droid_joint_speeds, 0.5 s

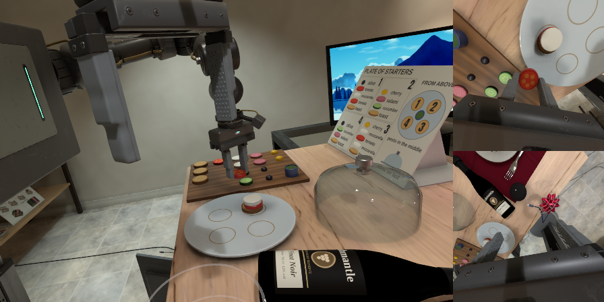R joints 137 31 -115 122 -69 34 -141, 431 -213 305, 0 0 -100, -64 -77 0, 110. L joints 102 30 -114 112 -70 3 115, 484 221 81, 0 0 -100, -82 -58 0, 38. Torso joints 802. Base. Camera 464 -451 349, 0 95 -30, 99 -5 -15

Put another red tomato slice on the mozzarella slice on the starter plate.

[0.00, 0.00, 0.00, 0.00, 0.00, 0.00, 0.00, 0.00, -0.06, -0.36, 0.03, -0.27, 0.03, 0.05, 0.11, 0.67, 0.000, 0.000, 0.000, 0.000]
